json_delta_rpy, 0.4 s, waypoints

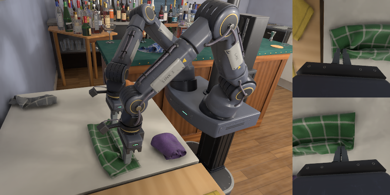R 529 39 809, 10 0 -99, 1 -100 0, 2. L 542 246 807, 10 0 -100, -3 -100 0, 9. Base. Camera 685 681 1301, -37 -79 -49, -91 40 4

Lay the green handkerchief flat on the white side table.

{"right": {"position": {"x": 0.0, "y": 0.0, "z": -10.0}, "rotation": {"roll": 0.0, "pitch": 0.2, "yaw": -0.2}, "grip": 0.00}, "left": {"position": {"x": 2.6, "y": 1.0, "z": -10.0}, "rotation": {"roll": 0.0, "pitch": 0.0, "yaw": 0.1}, "grip": 0.07}, "base": {"forward": -0.3, "left": 0.1, "turn_left": 0.0}}
